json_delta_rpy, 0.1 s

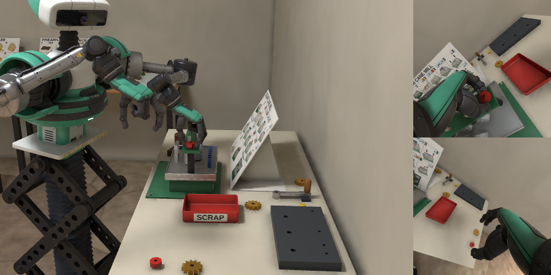R 417 -242 339, 0 1 -100, 98 19 0, 67, tips 15 6 124, 24 88 125, 6 87 125, -10 40 66, -22 39 59. L 428 76 183, 0 0 -100, -97 -25 0, 23, tips 15 -26 124, 24 -65 126, 6 -63 125, -10 -40 60, -21 -40 55. Base. Camera 961 -1244 692, -32 89 -33, 94 34 0

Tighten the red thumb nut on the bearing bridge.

{"right": {"grip": 0.70}, "left": {"position": {"x": -0.2, "y": -0.6, "z": -0.5}, "rotation": {"roll": -0.2, "pitch": 0.1, "yaw": -10.4}, "grip": 0.09, "ring": {"ring_x": 0.1, "ring_y": -0.5, "ring_z": -1.2}}}
